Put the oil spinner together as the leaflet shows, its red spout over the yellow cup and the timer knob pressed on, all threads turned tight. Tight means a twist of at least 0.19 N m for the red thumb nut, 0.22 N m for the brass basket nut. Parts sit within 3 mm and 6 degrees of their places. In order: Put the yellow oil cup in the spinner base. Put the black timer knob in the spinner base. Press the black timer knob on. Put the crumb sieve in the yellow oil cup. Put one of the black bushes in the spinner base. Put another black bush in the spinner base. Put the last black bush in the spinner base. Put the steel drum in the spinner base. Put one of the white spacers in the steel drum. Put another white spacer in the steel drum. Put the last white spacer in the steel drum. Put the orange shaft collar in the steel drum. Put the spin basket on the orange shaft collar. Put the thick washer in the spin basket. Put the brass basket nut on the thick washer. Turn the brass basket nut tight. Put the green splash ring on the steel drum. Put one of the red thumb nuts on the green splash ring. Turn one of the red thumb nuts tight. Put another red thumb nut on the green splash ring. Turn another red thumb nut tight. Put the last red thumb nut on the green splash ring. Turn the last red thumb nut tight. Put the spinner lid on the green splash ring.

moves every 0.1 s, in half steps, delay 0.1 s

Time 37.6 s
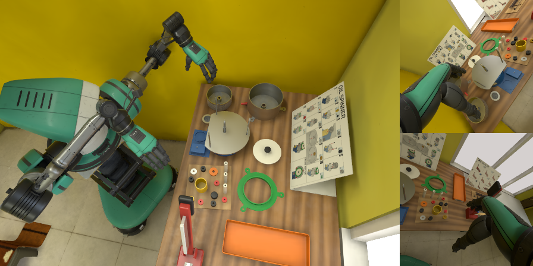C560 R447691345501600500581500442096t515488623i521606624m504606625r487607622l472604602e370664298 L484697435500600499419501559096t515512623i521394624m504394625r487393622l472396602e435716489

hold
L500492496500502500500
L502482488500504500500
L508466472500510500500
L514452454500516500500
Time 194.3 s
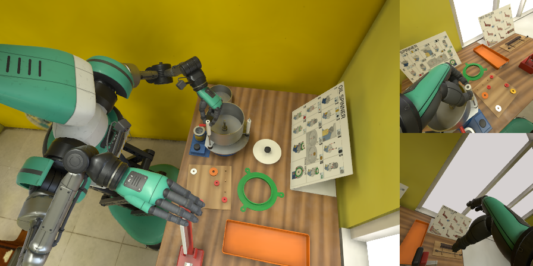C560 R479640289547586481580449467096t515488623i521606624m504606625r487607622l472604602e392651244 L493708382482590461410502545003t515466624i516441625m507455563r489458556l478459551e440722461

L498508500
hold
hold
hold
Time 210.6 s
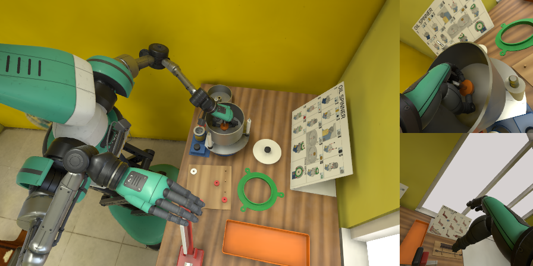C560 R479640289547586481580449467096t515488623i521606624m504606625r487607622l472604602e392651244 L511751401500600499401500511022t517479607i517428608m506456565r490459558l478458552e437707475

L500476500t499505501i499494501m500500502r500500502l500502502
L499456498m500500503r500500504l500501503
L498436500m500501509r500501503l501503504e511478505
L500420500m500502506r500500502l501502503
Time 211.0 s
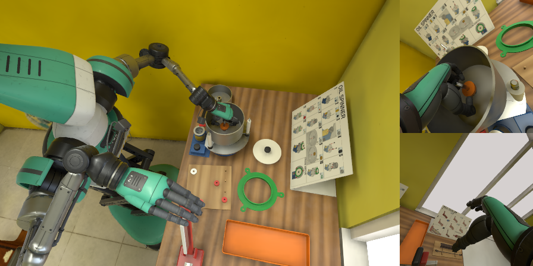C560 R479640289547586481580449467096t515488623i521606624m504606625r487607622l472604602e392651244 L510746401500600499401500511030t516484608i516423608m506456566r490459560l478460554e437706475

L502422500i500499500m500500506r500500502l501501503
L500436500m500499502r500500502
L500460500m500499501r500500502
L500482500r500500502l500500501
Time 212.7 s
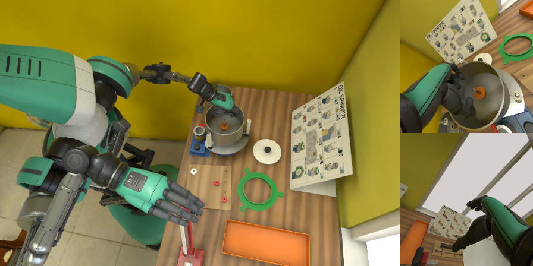C560 R479640289547586481580449467096t515488623i521606624m504606625r487607622l472604602e392651244 L510729401500600499401500511031t516485608i516421608m506456574r490459565l479461559e438723462

hold
hold
Lt500502503i500497505m500500504
L500500500t502509512i502488514m499495523
Lt500518515i504480515m499472544
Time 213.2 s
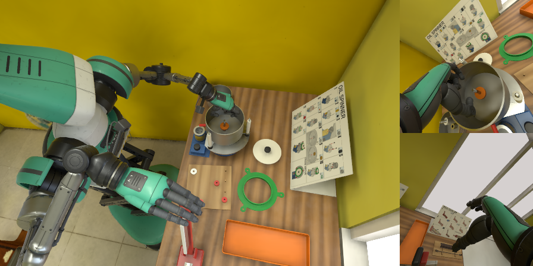C560 R479640289547586481580449467096t515488623i521606624m504606625r487607622l472604602e392651244 L510729401500600499401500511032t516485608i516420610m506456575r490459565l479461559e438723461

Lt497523511i506480509m500449543
Lt499516504i506487502m501446525
Lt499509500m501467506
Lm501484500
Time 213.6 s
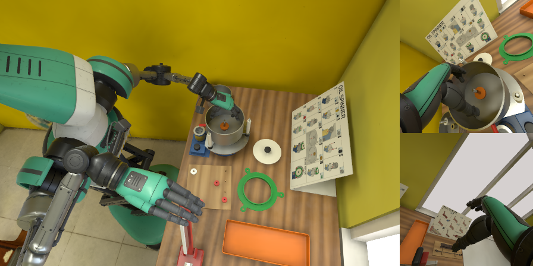C560 R479640289547586481580449467096t515488623i521606624m504606625r487607622l472604602e392651244 L510729401500600499401500511091t515509624i522395625m505410625r490459565l479461559e438723461

Li501500500
L500498502t500497501i501503501m500504500
L499488510t500491501i500508501m500512500
L498478522t500486501i500511501m500512500
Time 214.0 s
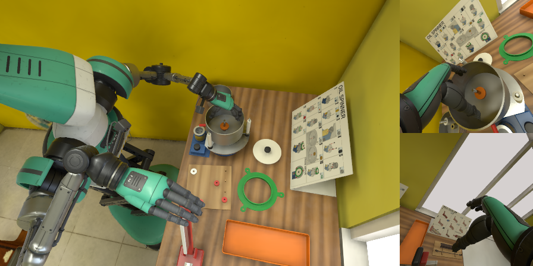C560 R479640289547586481580449467096t515488623i521606624m504606625r487607622l472604602e392651244 L510729401500600499401500511096t515511623i524395625m506396625r490459565l479461559e438723461

L498470549t500487500i500512500m500512500
L496470573t500489500i500511500m500512500
L496478596t500488500i500511500m500512500
L495494608t500486500i500511500m500512500
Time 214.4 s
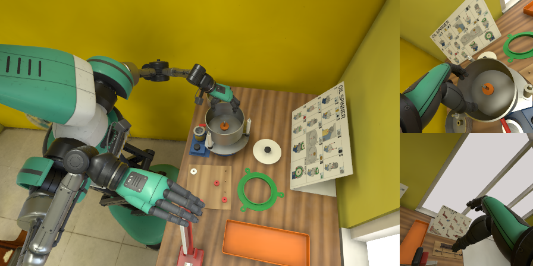C560 R479640288547586481580449467096t515488623i521606624m504606625r487607622l472604602e392651244 L510724410500600499401500511069t515495624i524410626m506413625r490459565l479461559e435721466

L495512610t500488500i500511500m500512500e430500538
L495524608t500490500i500512500m500505500e430512523
L499540609t495502500i500505500m500505500e431520511
L498550605t499502500m500501500e435522502
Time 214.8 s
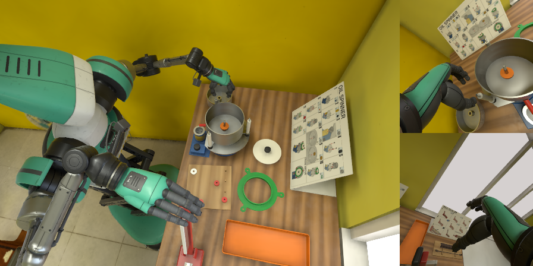C560 R478640288547586481580449467096t515488623i521606624m504606625r487607622l472604602e392651244 L508725432500600499401500511041t516481625i524425626m506427625r490459565l479461559e422720474

L496558596t500496499i500502499m500505499r500500499l500499500
L496566588t500497500i500503500m500501500r500501501
L495580575t500498500i500501500l500500501
L496590563t500496500i500502500m500501500r500501500l501500500
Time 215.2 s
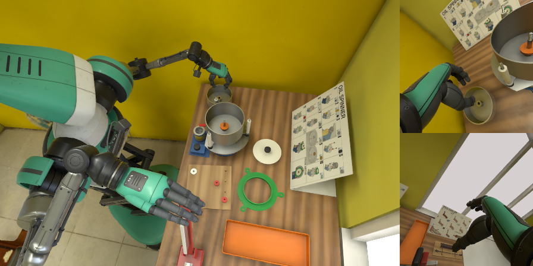C560 R479640289547586481580449467096t515488623i521606624m504606625r487607622l472604602e392651244 L507737452500600498401500511036t515480624i524428625m506430625r490459565l478461559e409725473

L498594547t500497500i500501500m500499500r500499500l501500500
L498590531t500496500i500502500m500501500r500499500
L498570516t500499500i500499500m500499500
L500546508i500499500
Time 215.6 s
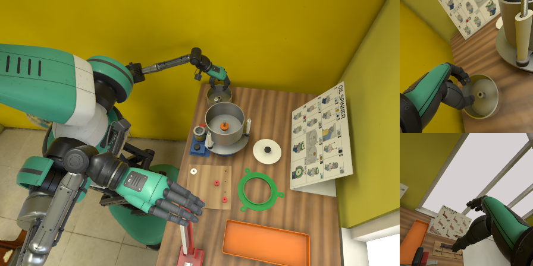C560 R479640289547586481580449467096t515488623i521606624m504606625r487607622l472604602e392651244 L507755462500600498401500511033t515477625i524430625m506429625r490460566l479461559e402729470

L500522502t500501500
hold
L500500500500500500500
hold
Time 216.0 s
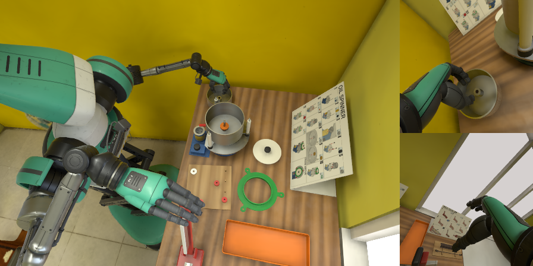C560 R479640289547586481580449467096t515488623i521606624m504606625r487607622l472604602e392651244 L507762463500600499401500511033t515477625i524429625m506429625r490459566l479461559e400730469

hold
L500520498
L500540498
L500558498
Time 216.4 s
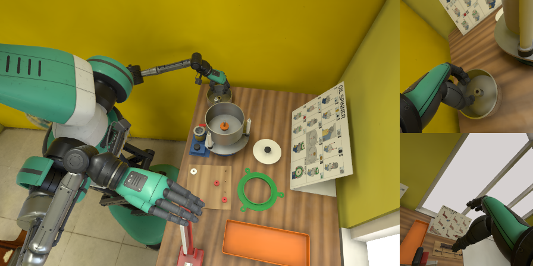C560 R479640289547586481580449467096t515488623i521606624m504606625r487607622l472604602e392651244 L507763463500600499401500511033t515477625i524429625m506429625r490459566l479461559e400730469

L500560500
L500552500
L500536500
L500518500
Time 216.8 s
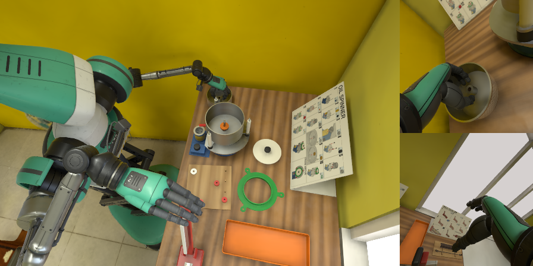C560 R479640289547586481580449467096t515488623i521606624m504606625r487607622l472604602e392651244 L507774463500600498401500511033t515477625i524429625m506429625r490459566l479461559e399733466

hold
hold
Lt500497500i500503500m500503500
Lt500494500i500505500m500505500
Li500505500m500505500
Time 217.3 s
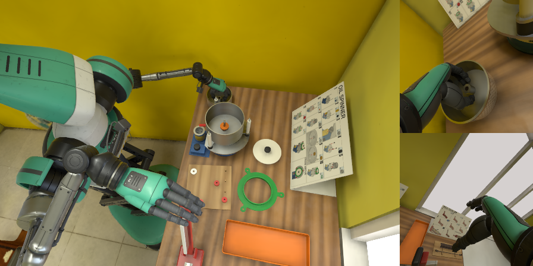C560 R479640289547586481580449467096t515488623i521606624m504606625r487607622l472604602e392651244 L507777463500600499401500511032t515477625i524430625m506430625r490459566l479461559e399733466

Lt500495500i500505500m500505500
Lt500495500i500505500m500505500
Lt500501500i500505500m500505500
Lt500501500i500505500m500505500
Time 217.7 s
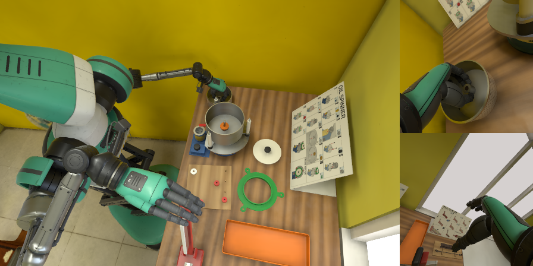C560 R479640289547586481580449467096t515488623i521606624m504606625r487607622l472604602e392651244 L507777463500600499401500510020t515471625i524436625m506436625r490459566l479461559e399733466

Lt500495498i500502499m500501499
Lt501486497i499502499m500502499r500500498l500500498
Lt501481495i499504498m500504497r500500497
L500498500i499507498m500507497r500500497l501500497
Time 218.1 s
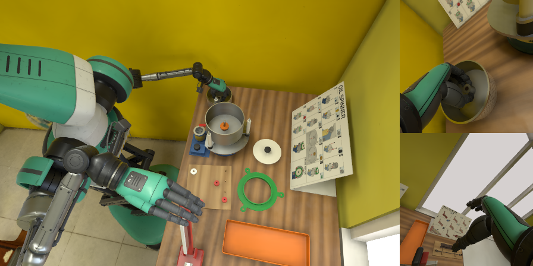C560 R479640289547586481580449467096t515488623i521606624m504606625r487607622l472604602e392651244 L507777463500600499401500511018t515470624i524438625m506438625r490459566l479461559e399733466

L500490500i499509497m500508496r500500497
L500480500r500500497l501500498
L500472500r500500497l500500498
L500474500m499508497r500500497l500500498
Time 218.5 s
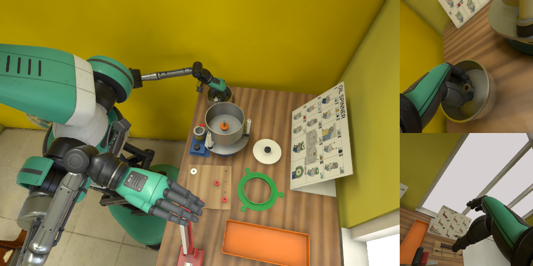C560 R479640289547586481580449467096t515488623i521606624m504606625r487607622l472604602e392651244 L507775463500600499401500511016t515469624i524438625m507438625r490460562l479461556e399733466

L500482500
Lr500499497l500499498
hold
hold
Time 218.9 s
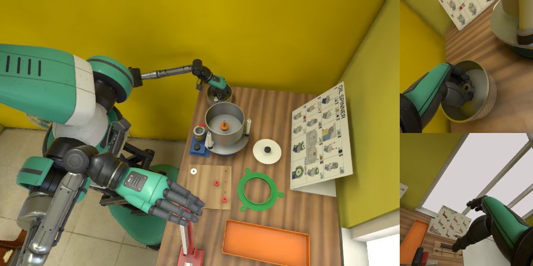C560 R479640289547586481580449467096t515488623i521606624m504606625r487607622l472604602e392651244 L507772463500600499401500510016t515469624i524438625m506438625r490460559l479460553e399732467

L500484498t502485495r499499499l500499499
L500464498
L503436497
L505414495r500499499l500499499
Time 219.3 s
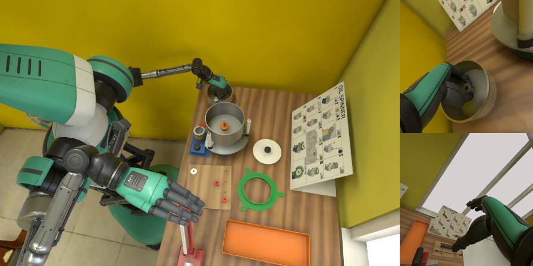C560 R479640289547586481580449467096t515488623i521606624m504606625r487607622l472604602e392651244 L507769462500600499401500511016t515469624i524438625m506438625r490458557l478459552e400732467

L509400490
L512394486
L513394481
L516394477
